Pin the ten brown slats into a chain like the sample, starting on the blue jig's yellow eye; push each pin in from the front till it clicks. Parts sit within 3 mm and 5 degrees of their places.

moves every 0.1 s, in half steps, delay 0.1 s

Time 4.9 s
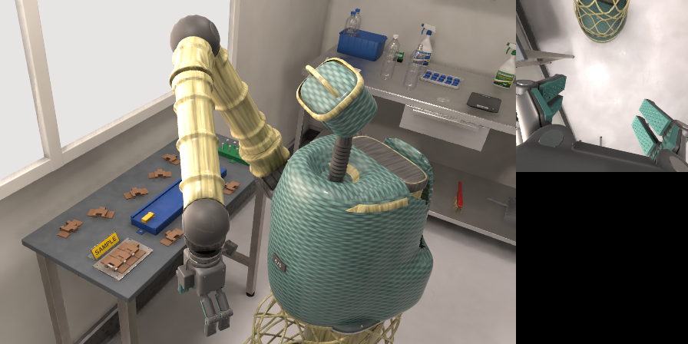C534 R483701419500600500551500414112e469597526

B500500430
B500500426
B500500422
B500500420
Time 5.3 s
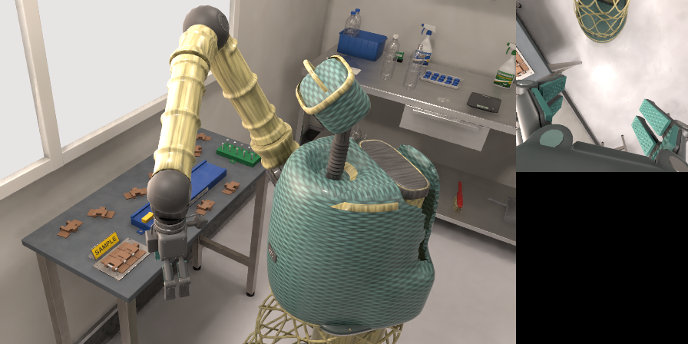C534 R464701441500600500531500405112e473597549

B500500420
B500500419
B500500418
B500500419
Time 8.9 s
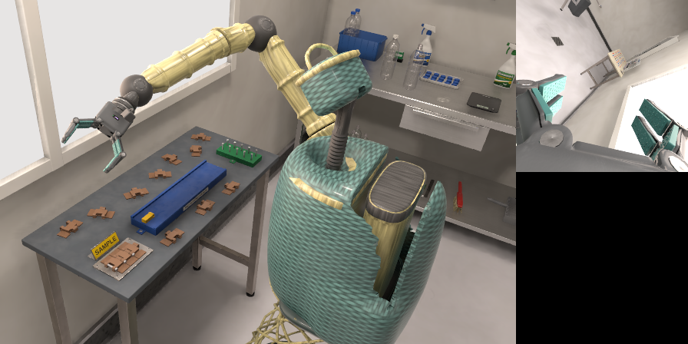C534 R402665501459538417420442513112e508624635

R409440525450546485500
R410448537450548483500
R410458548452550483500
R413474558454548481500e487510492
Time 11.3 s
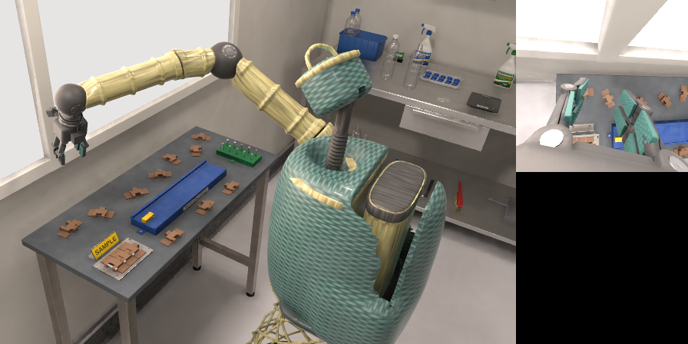C534 R368710565480594526567493574056e483641614

R476568470474458470500
R477558475475464478500
R484540484480474485500
R489528490487482492500
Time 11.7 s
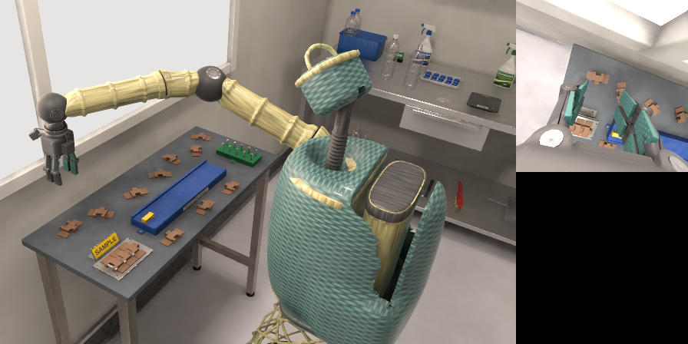C534 R363724559497600504541497591056e472661613

R495514493492490497500
R500504498
hold
hold
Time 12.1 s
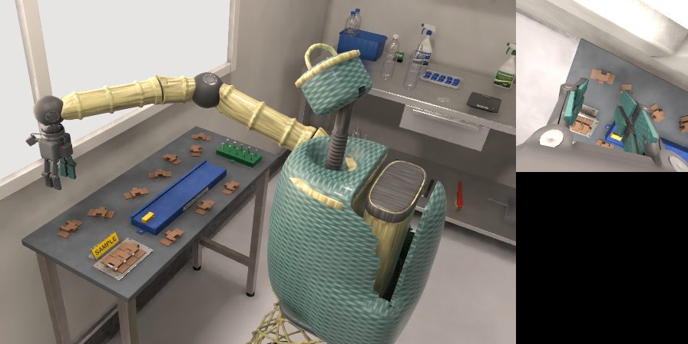C534 R362727558500600499535501594056e470667612

R500500498
R500506498e500508498
R500518500e500520498
R500532500e500532500
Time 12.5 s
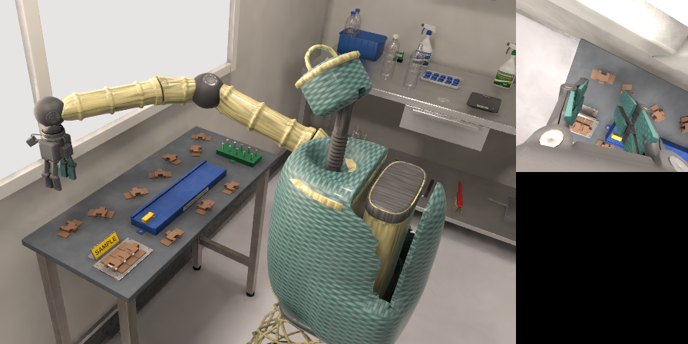C534 R362728558500600499535501594056e470667612

R500544500e500540502
R500554500e498546502
R500548500e498546500
R500542500e500544500
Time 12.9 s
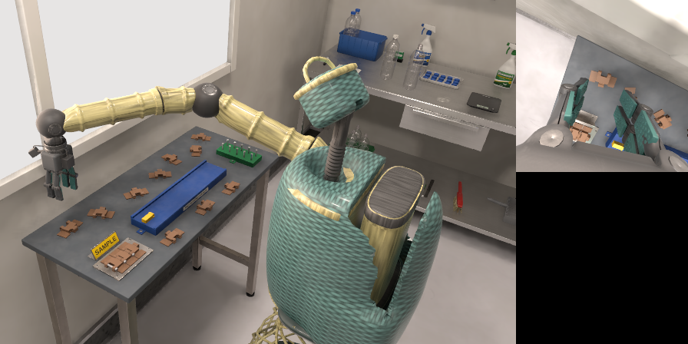C534 R362738558500600499535501594056e469676613

R500542500e500544500
R500542500e500542500
R500540500e500540500
R502538500e500538500
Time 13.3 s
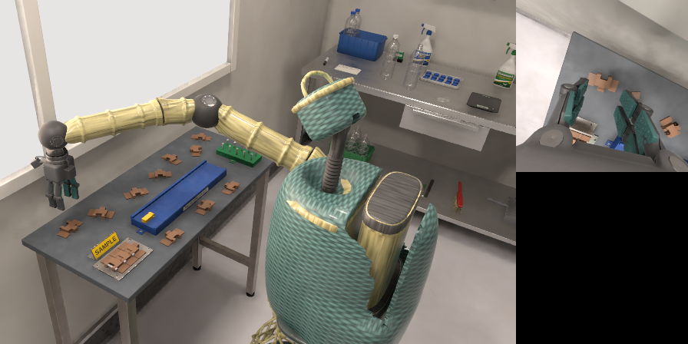C534 R362748558500600499535501594056e469686613

R502538500e500540500
R500540500e500542500
R500542500e500542500
R500538498e500540498
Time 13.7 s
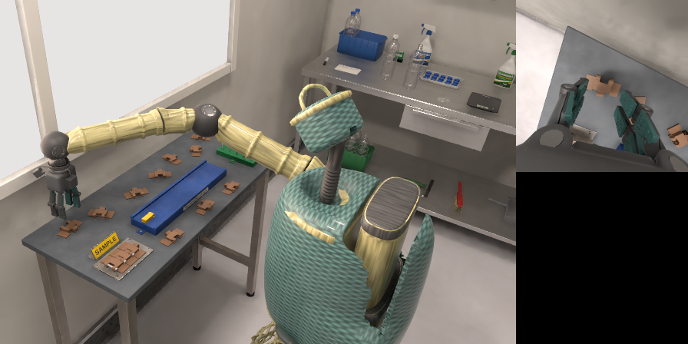C534 R362757558500600499535501594056e470695613

R500528500e501536496
R500514500e500522498
hold
hold
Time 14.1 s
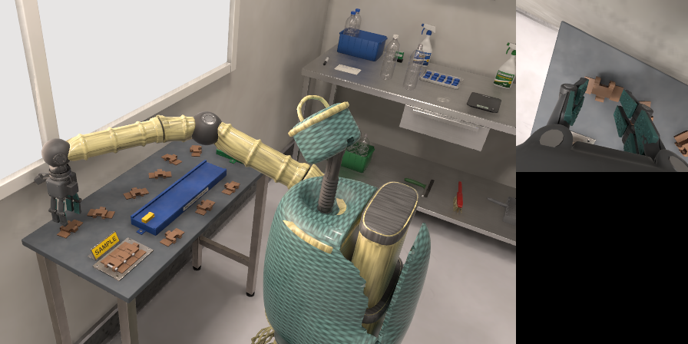C534 R362762558500600499535501594056e470702612

hold
hold
hold
R502506500
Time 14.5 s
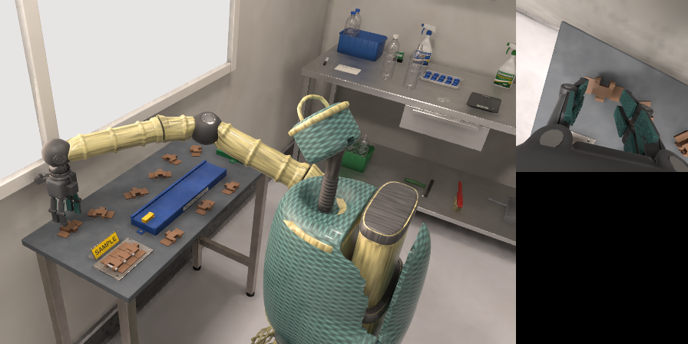C534 R362762558500600499535501594056e470702612

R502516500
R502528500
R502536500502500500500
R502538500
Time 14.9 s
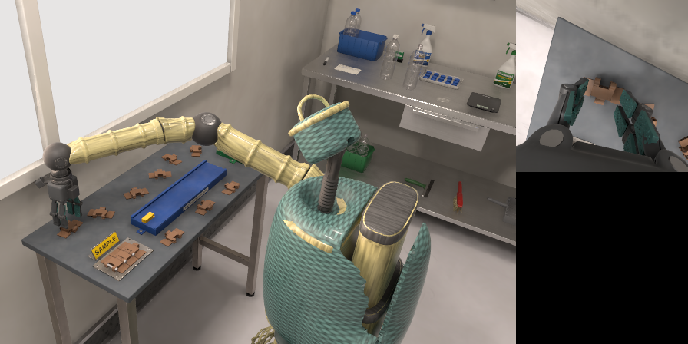C534 R363766558500600500535500594056e469703613

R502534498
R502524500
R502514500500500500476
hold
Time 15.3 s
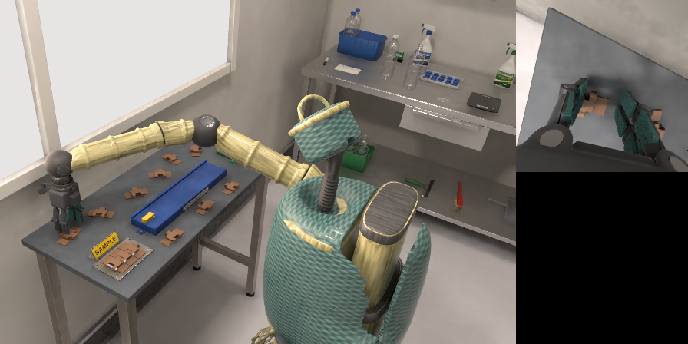C534 R363772558499600500535500594056e469706614

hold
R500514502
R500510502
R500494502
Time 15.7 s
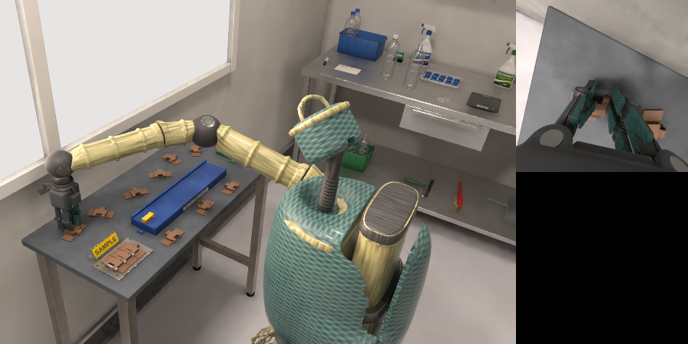C534 R363772558500600499535501594030e469706615

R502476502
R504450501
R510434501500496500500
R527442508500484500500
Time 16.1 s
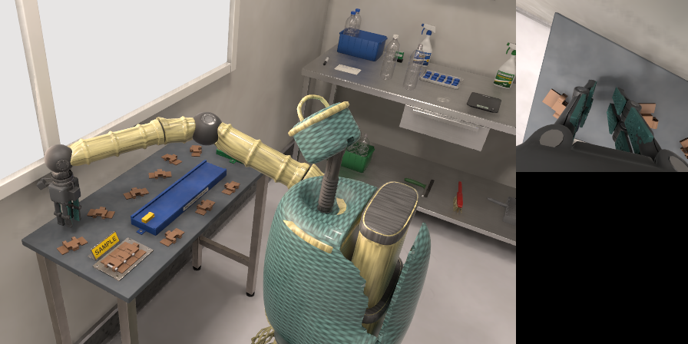C534 R363767558500600500535500594031e470703614

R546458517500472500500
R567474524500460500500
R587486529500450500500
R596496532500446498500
